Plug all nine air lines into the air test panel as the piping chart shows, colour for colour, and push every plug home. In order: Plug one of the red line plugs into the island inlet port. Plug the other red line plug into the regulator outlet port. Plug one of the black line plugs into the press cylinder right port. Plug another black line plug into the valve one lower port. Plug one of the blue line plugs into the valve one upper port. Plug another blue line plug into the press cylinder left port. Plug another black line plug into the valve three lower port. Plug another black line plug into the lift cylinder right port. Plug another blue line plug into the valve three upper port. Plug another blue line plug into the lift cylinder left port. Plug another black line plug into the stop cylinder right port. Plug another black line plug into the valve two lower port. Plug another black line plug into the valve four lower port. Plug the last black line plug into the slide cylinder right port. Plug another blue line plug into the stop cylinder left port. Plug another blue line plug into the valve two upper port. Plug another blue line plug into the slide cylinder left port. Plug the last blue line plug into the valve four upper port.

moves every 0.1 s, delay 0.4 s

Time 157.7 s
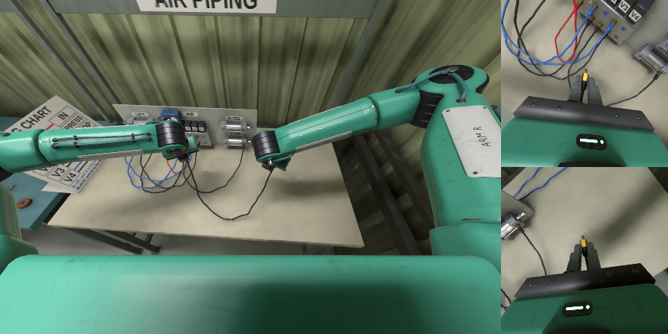C553 R524630353525587543587500451013e598548328 L436630363482587546593500537012e363564301 E500553

R461498537501484501500 L506530529501516500500
R465501536501487500500 L505530529500513500500
R474507533501491500500 L505529526500508500500
R484513529500495501500 L504526523500504500500
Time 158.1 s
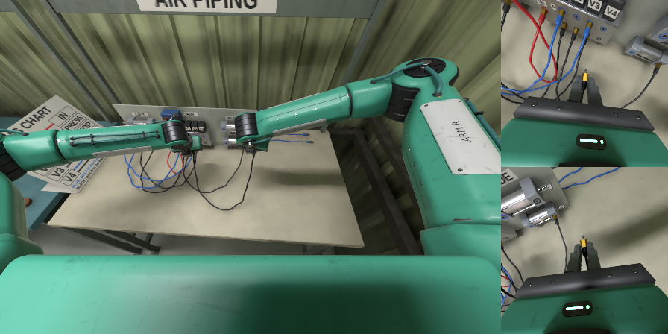C553 R503626372511587548597500478013e583547332 L439642380497587550600500506012e366567304 E500553

R494516522 L503522518500502500500e517511513
R501516516 L503517514e514506511
R503512509 L502512508
R503506504 L501506503
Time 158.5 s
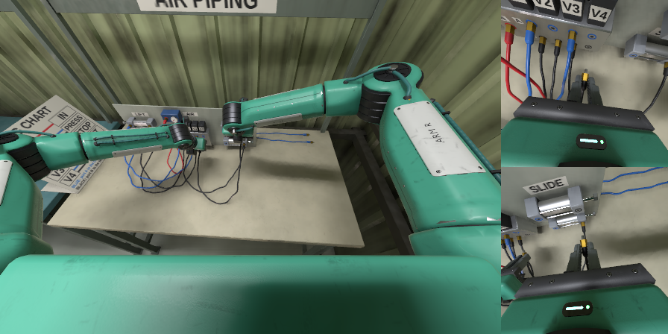C553 R491628385505587550600499492013e574549334 L440654391503587550600500493012e371572307 E500553

R502502501
L501499499
hold
hold
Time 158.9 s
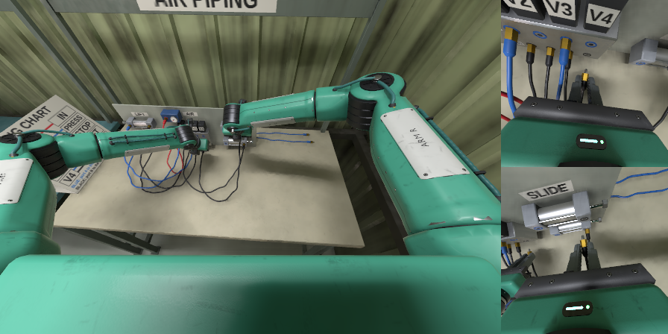C553 R490634392504587550600500492013e570555334 L441660396504587550600500492012e375575311 E500553

hold
hold
R502498499 L502498498
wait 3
R503499502 L501498503
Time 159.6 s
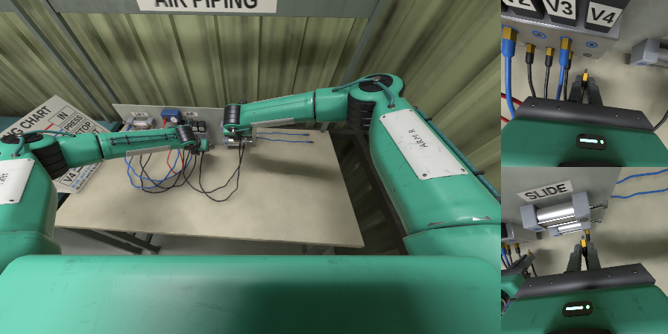C553 R490635392504587550600500492013e570555334 L441661397504587550600500492012e376575311 E500553

R505498507 L501497507
R507497512 L501497512
R507497515 L501496514
R505497514 L500497514
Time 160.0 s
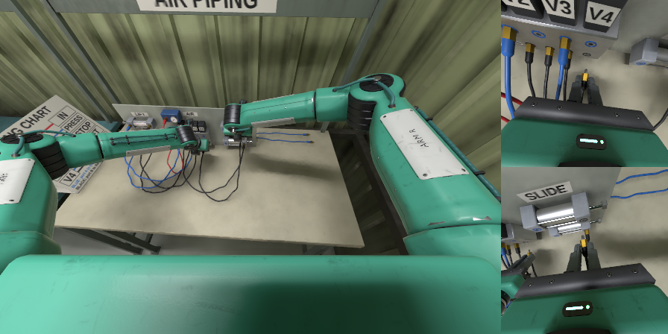C553 R490635392504587550600500492013e571555334 L441661397504587550600500492012e376575311 E500553

R503498512 L501497513
R502498510501500500500 L502498511
R502499511 L502498511
R502499511 L502498511
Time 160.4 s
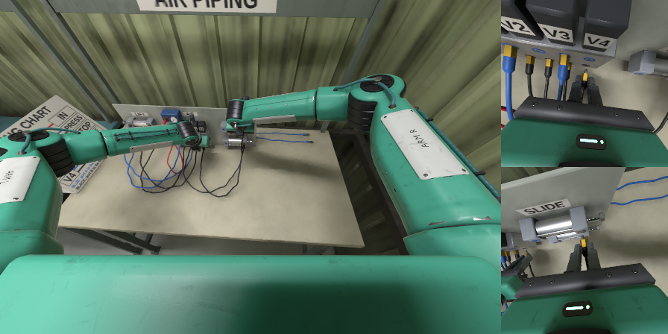C553 R493634398504587549600500492013e571555334 L441660402504587550600500492012e378575313 E500553

R502499510 L502499509
hold
hold
R502499501 L501499502
